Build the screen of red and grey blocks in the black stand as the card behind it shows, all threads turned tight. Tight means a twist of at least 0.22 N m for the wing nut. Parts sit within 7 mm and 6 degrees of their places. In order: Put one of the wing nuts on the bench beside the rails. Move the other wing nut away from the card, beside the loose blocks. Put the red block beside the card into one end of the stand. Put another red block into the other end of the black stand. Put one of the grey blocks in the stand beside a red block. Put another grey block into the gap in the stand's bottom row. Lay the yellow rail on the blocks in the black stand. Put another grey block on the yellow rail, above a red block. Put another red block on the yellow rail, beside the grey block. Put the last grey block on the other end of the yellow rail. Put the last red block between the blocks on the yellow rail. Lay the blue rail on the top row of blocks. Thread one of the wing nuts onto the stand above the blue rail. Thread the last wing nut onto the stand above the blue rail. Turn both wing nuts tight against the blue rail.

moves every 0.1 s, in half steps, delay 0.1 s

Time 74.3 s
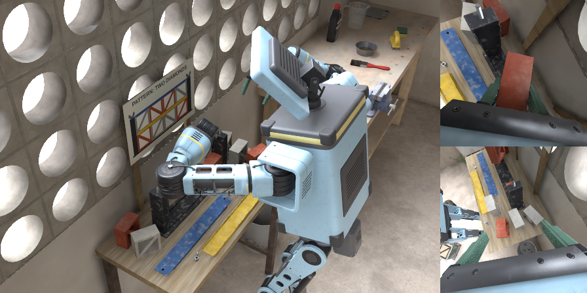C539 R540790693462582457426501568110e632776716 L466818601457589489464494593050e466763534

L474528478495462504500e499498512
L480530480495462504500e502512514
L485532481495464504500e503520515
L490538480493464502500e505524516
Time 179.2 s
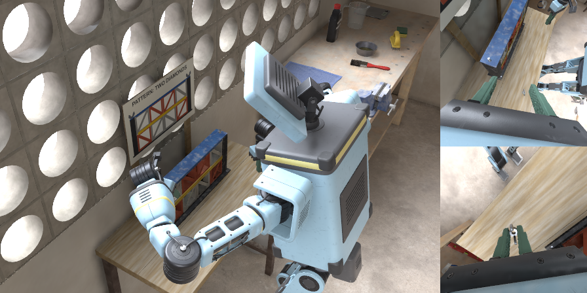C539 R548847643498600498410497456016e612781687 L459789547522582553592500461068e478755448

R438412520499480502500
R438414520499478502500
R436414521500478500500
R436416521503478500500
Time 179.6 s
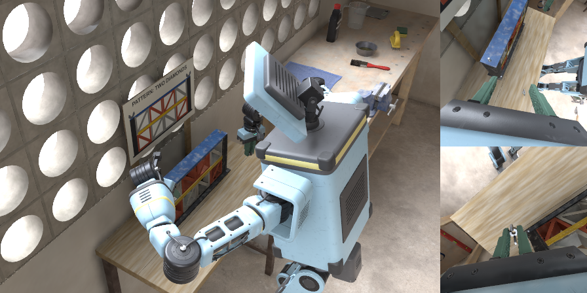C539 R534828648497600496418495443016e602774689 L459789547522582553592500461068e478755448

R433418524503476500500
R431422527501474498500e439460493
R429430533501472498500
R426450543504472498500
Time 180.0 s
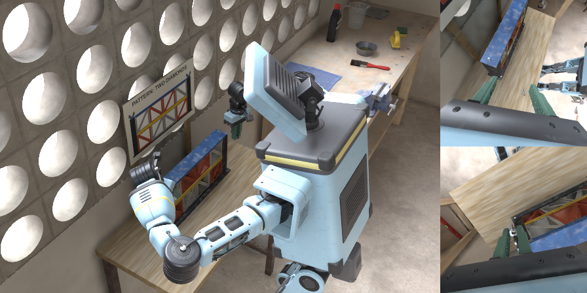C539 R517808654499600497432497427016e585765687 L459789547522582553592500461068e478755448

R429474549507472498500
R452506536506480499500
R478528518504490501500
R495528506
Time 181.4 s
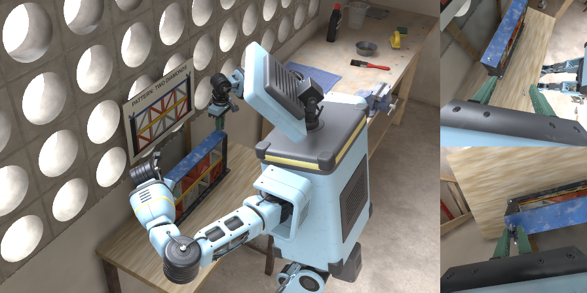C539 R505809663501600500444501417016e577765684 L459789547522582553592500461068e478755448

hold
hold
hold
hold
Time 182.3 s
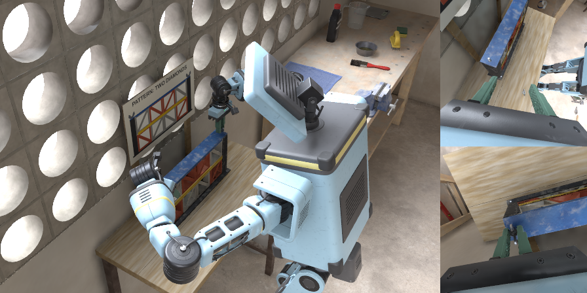C539 R505812663501600500444501417016e578766684 L459789547522582553592500461068e478755448

hold
hold
L510526497493498502496
L521552493486494505491
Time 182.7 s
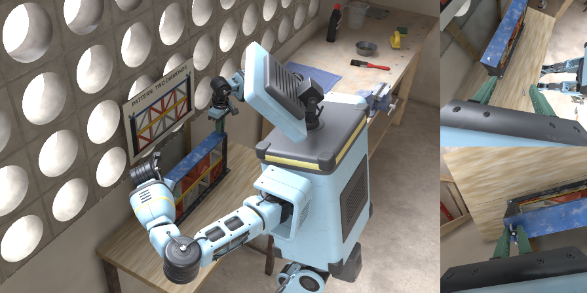C539 R505812663501600500444501417016e578766684 L460791547521583552592500462064e478755448

L530574488482492506500
L535586484478492508494
L538594484475492509500
L539594485475492509494
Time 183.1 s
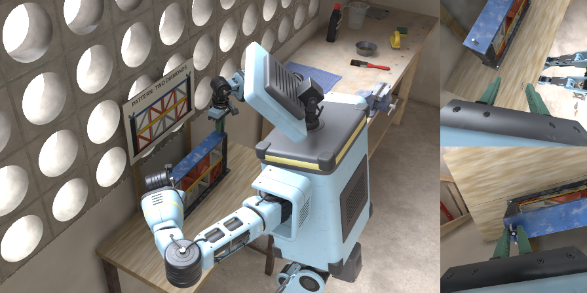C539 R505812663501600501444501417016e578766684 L467809544513591539595500468053e478758447

L541592484475492509500
L541592484475492509495e483516522
L538594484474492508500
L535594484474492508500
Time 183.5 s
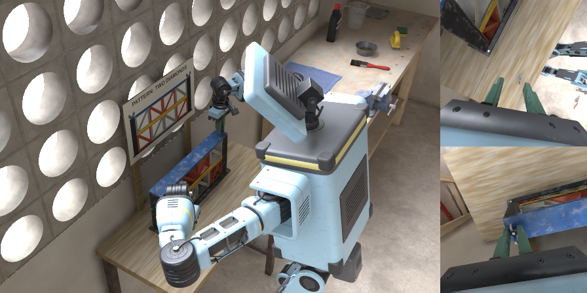C539 R505812663501600501444501417016e578766684 L476829540506597522596500474042e475763452

L531594483474492508500
L527590485475492506500
L519572489479492504500
L511550493485494503500
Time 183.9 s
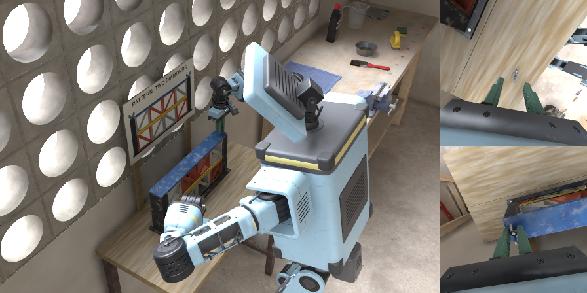C539 R505812663501600500444501417016e578766684 L482848537501600505598500480042e470771462

L505528496
L501512498497498500500
L500504500
hold
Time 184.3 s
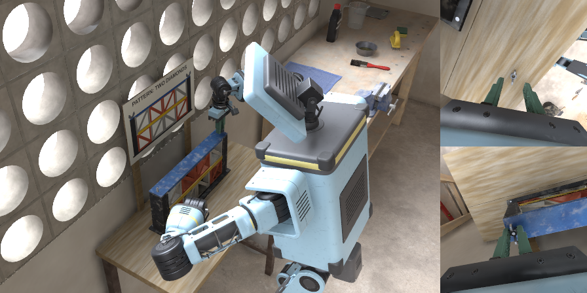C539 R505812663501600501444501417016e578766684 L483852537500600501598500482042e469773464

hold
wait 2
L499516502e497500508
L498532499
L498538499
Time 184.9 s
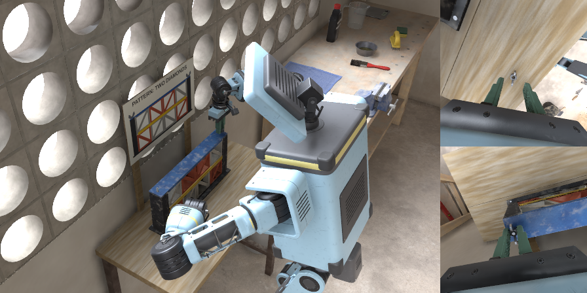C539 R505812663501600500444501417016e578766684 L482855537500600501598500482042e469774465

L500538500
L500532503
L500524500
L500518500
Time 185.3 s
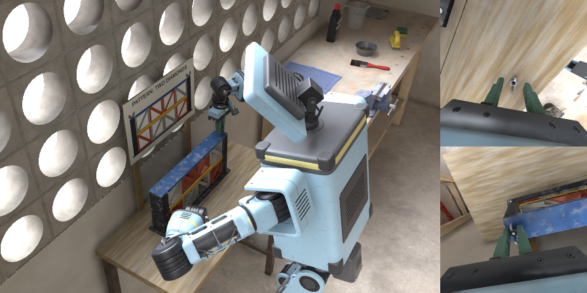C539 R505812663501600500444501417016e578766684 L482862537500600501598500482042e469777467

L500516500
L500510500
hold
L499500502499500502500
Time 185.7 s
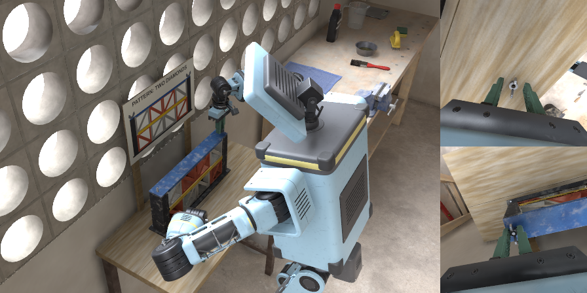C539 R505812663501600501444501417016e578766684 L482865537500600501598500482042e469778467

L499500502499500502460
L500500500500500500460
L500500500500500500465
hold
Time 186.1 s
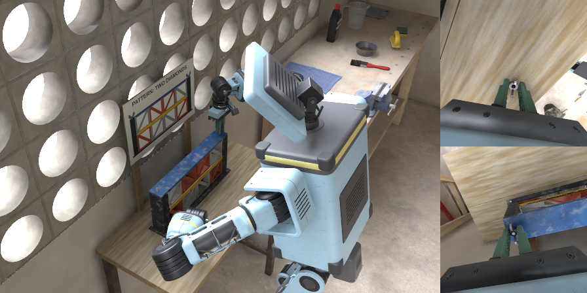C539 R505812663501600501444501417016e578766684 L482865537499600501598501482016e469778467

hold
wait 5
L497472500501498498500
L497442500501494498500
L495418506501482498500
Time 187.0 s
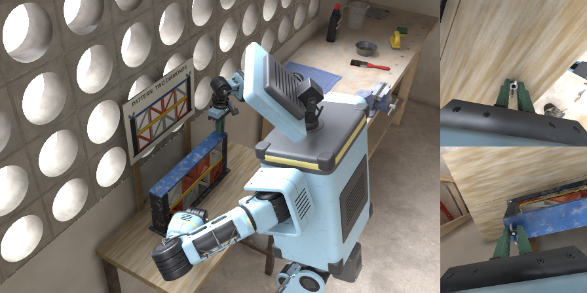C539 R505812663501600500444501417016e578766684 L482862537500600501598500482016e469778467

L490406513501470496500e497458488
L480400520502462494500e496456492
L470402525504462495500e494460498
L462408529502462497500
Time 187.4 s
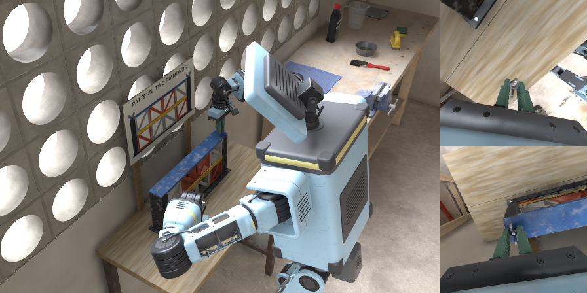C539 R505812663500600501444501417016e578766684 L479840540502600503600498506016e469767463

L456408534501462498500
L449410539501462498500
L446416544501462498500
L442422546500462500500
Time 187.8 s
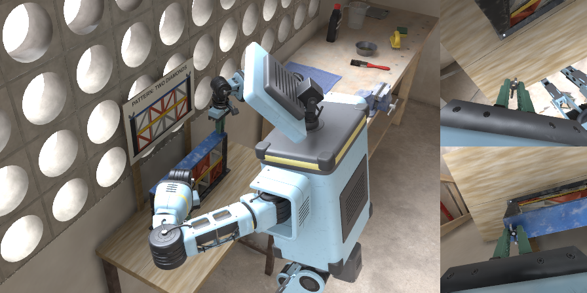C539 R505812663500600501444501417016e578766684 L470820547503600506594496533016e466761468

L442428549499462502500e480468548
L442436551499462502500e481468554
L442444551499462502500
L447456552497462500500
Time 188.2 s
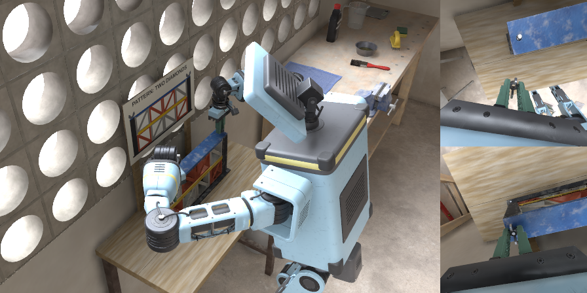C539 R505812663500600501444501417016e578766684 L457805558501600506581496559016e462755480

L451470553496462502500
L461490553494462501500
L473506550494466501500
L484526533494476501500
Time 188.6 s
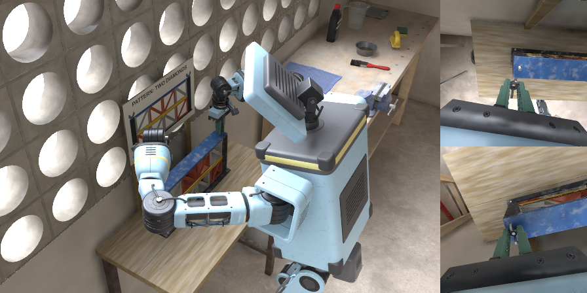C539 R505812663500600500444501417016e578766684 L448800569500600502561498579016e459753494

L493536515497488500500
L498528506
L499514502
hold
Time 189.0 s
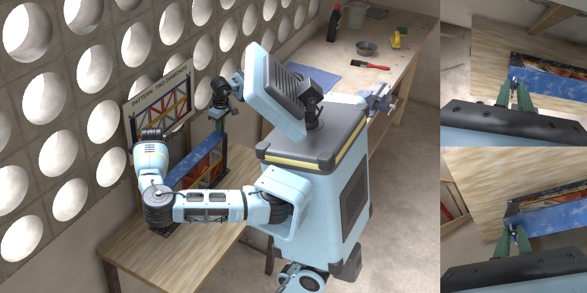C539 R505812663501600501444501417016e578766684 L447805573500600500554499584016e459755497

L500502500
hold
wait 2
L500504500
L500508500
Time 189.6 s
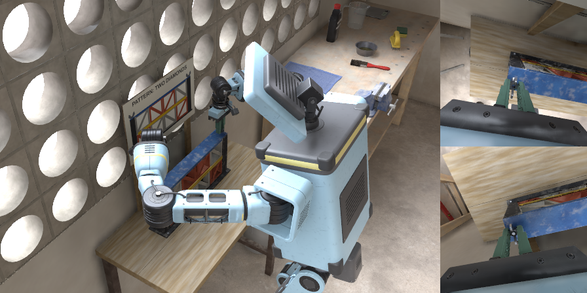C539 R505812663500600501444501417016e578766684 L447806573500600501554499584016e459755496

L500510500
L499510502
hold
hold
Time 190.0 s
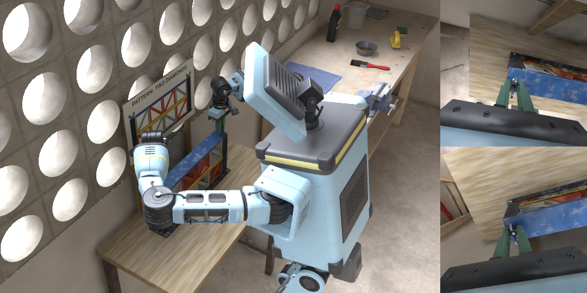C539 R505812663500600501444501417016e578766684 L447808573500600501554499584016e459756496

hold
L500506500
L500512500
L500516500
L500514500
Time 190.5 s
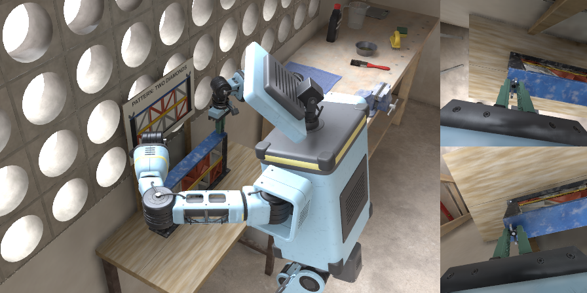C539 R505812663500600501444501417016e578766684 L447809573500600501554499584016e459757496

hold
L500504500500502500500
hold
hold
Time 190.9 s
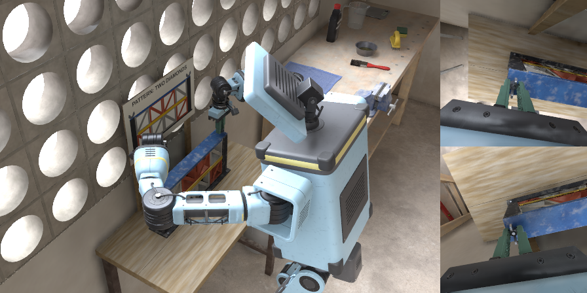C539 R505812663500600501444501417016e578766684 L447810573500600501554500584016e459757496

R500506500500542500500 L500504500500542500500
R500506500500586500500 L500504500500584500500e499496502
R500506500498604499500 L500504500500602500500
R500506500498606499500 L500504500500604500500
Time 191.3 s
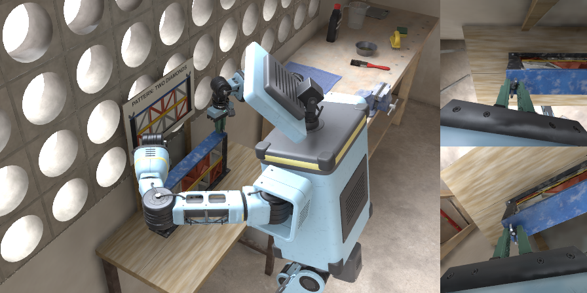C539 R505812663501600501416501446016e578767684 L447810573500600501583500556016e459757496

R500506500500606500500 L500504500498604499500
R500506500500606500500 L500504500498604499500
R500506500500606500500 L500504500500604500500
R500506500500606500500 L500504500500604500500e500496500
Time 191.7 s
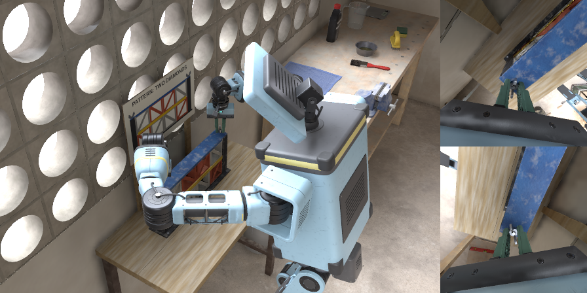C539 R505812663501600500402501521016e577769684 L447810573500600500599500483016e459757496

R500506500500606500500 L500504500498604499500
R500506500500606500500e503502500 L500504500498604499500
R500506500500606500500 L500504500498604499500
R500506500500606500500 L500504500500604497500
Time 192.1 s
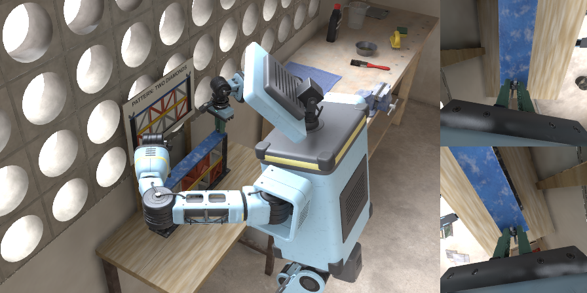C539 R505812663501600500445500583016e577769684 L447810573499600500559501420016e459757496

R500506500500606500500 L500504500498604499500
R500506500500606500500 L500504500498604499500
R500506500500606500500 L500504500498604499500
R501506498500604500500 L500504500498604499500
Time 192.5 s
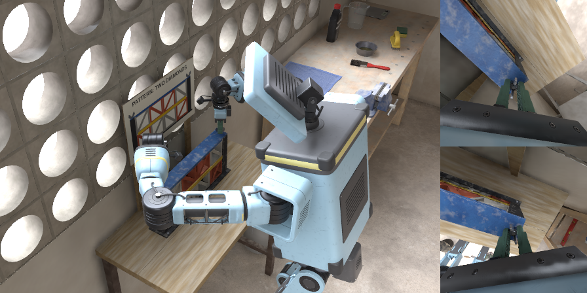C539 R505812663501600500519500598016e577771683 L447811573500600500487500401016e459757496

R501506498500604500500 L500504500498604499500e500496500
R501506498500606500500e503488502 L500504500498604499500
R501506498500606500500 L500504500500604500500
R501506498498606499500 L500504500500596500500
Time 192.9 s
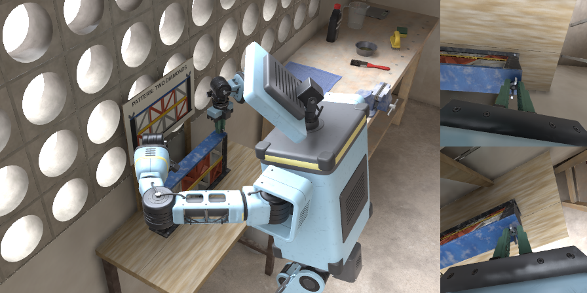C539 R505812663500600501577499564016e577771683 L447811573500600500428500430016e459757496

R501506498498606499500 L500504500498560499500
R500504500500606500500 L500504500498522499500
R500504500500606500500
R500506500500606500500
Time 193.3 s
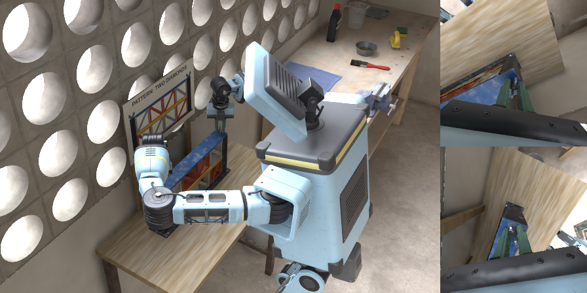C539 R505812663501600501598499482016e577772683 L447811573500600500405500470016e459757496

R500506500500606500500
R500506500499598502500
R500504500500562500500
R500504500500524500500
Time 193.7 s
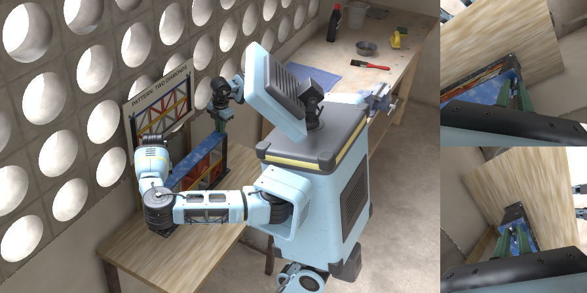C539 R505812663500600500563500422016e577774682 L447811573500600500405500470016e459757496

hold
hold
R498504499498500499535 L500504500500500500535
hold
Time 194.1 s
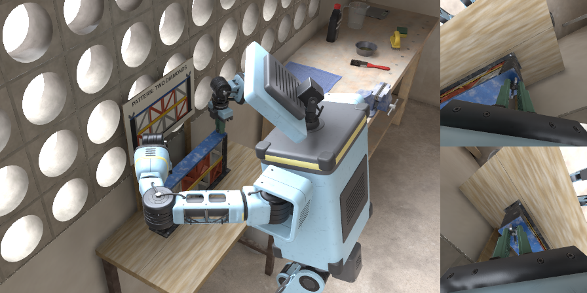C539 R505812663501600500559500419016e577774682 L447811573500600500405500470016e459757496

R500504500500500500500
hold
R500500500
hold
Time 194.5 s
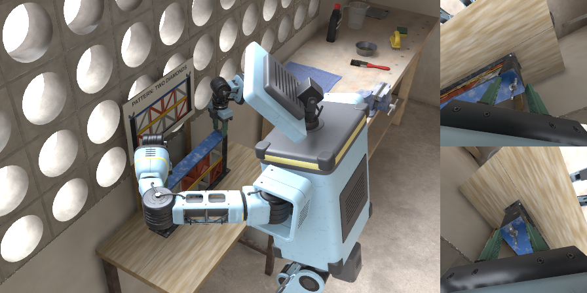C539 R505812663501600500559500419051e577774682 L447811573500600500405500470051e459757496

R500502500500494500500 L500502500500494500500
R500502500500458500500 L500502500500458500500
R500500500500418500500e502486504 L500500500500418500500
R500498500500400500500 L500500500500400500500
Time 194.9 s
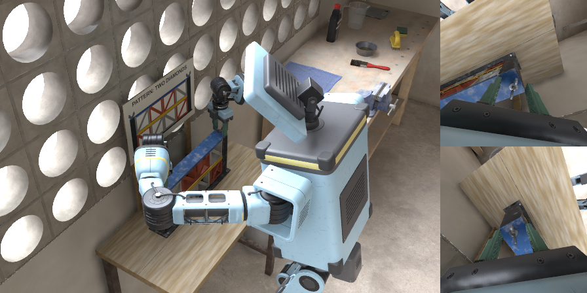C539 R505813663501600500575500434051e577773683 L447811573500600500413500450051e459757496

R500500500500398500500 L500500500500396500500
R500502500500396500500 L500502500500396500500e500496500
R500500500500396500500 L500500500500396500500
R500500500500396500500 L500498500500398500500
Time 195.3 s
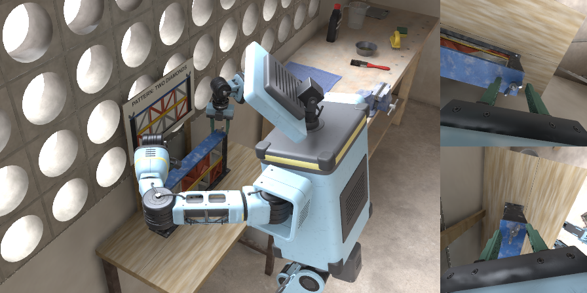C539 R505812663501600500600499504051e577771683 L447811573500600500473500404051e459757496

R500500500500398500500 L500500500500398500500
R500500500500398500500 L500502500500396500500
R500500500500396500500 L500500500499396502500
R500500500500396500500 L500500500499396502500e500496500
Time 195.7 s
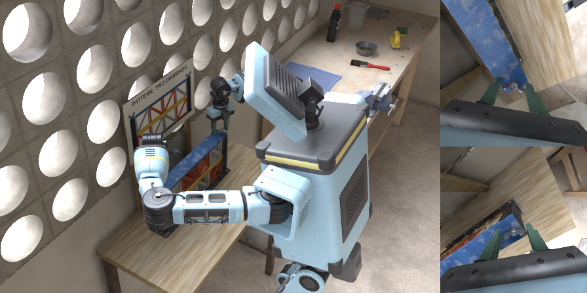C539 R505812663501600500569499573051e578770684 L447811573500600500548500412051e459757496

R500500500500396500500 L502500501502396501500
R500502500500396500500 L500500500502398501500
R500500500500398500500 L500500500500398500500
R500500500500398500500 L500500500500396500500
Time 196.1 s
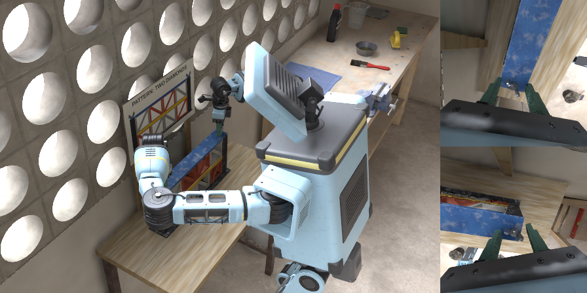C539 R505812663501600500498500600051e578768684 L447811573500600500595500470051e459757496

R500500500500396500500 L500500500500396500500e500494500
R500500500500396500500 L500500500499396502500
R500500500500396500500 L500500500499396502500
R500500500500396500500 L500502500500398500500
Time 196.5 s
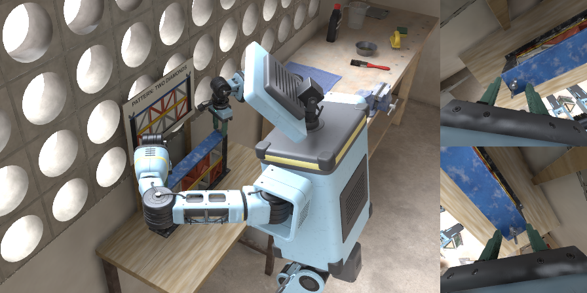C539 R505812663501600500429500570051e578767684 L447810573500600500589500545051e459757497

R500500500500396500500 L500500500500398500500
R500500500500398500500 L500498500500396500500
R500500500500398500500 L500500500500396500500
R500500500500396500500 L500500500499396502500e498494499
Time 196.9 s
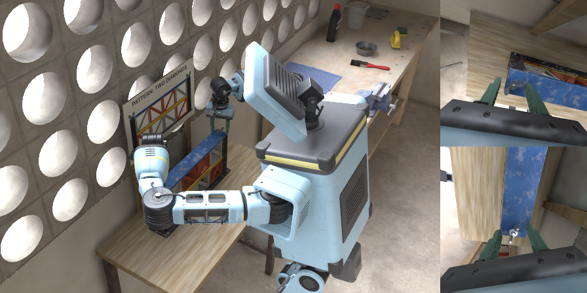C539 R505812663501600500400501501051e578766684 L447810573500600500532500595051e459757496

R500500500500396500500e500488503 L500500500499396502500
R500500500500396500500 L500500500500396500500
R500496500500396500500 L500498500502398501500
R501502498501398498500 L500502500500398500500
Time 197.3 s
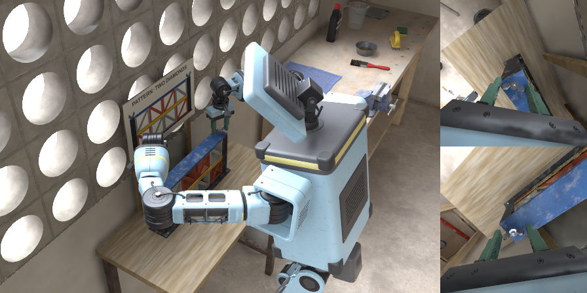C539 R505812663500600500428500430051e578764685 L447810573500600500457500590051e459757496

R500500500500398500500 L500500500500396500500
R500498500500396500500 L500500500500396500500
R500500500500404500500 L500500500499404502500
R500500500500440500500 L500500500500440500500
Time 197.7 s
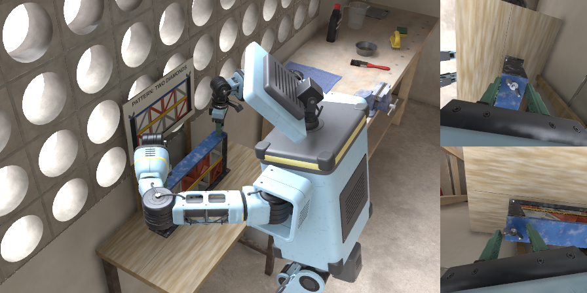C539 R505812663501600500496500400051e578764685 L447810573500600500406500535051e459757496

R500500500500478500500 L500500500500478500500
hold
hold
R500500500500500500460 L500500500500500500460
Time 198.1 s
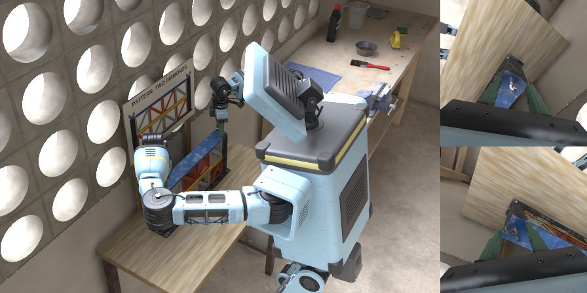C539 R505812663501600500514500401051e578764685 L447810573500600500402500518051e459757496

R500500500500500500460 L500500500500500500460
R500502500500500500460 L500500500500500500460
R500502500500500500465 L500500500500500500468
hold
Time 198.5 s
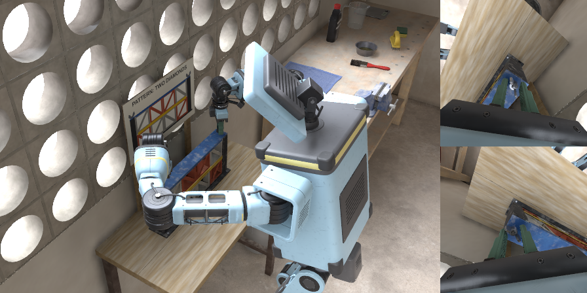C539 R505812663501600500514500401016e578764685 L447810573500600500402500517016e459757496

hold
R500500500500508500500 L500500500500508500500
R500500500500544500500 L500500500500544500500e500492500
R500500500500582500500 L500500500500582500500
